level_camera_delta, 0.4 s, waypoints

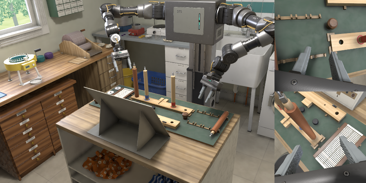R -136 624 1550, 22 74 -63, -94 0 -33, 80. L 314 711 1239, -45 87 -19, -57 -11 81, 40. Base. Camera 826, -4 46 89, 100 8 0

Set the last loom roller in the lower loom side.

R500500500 L566522420526470457500 B500500500
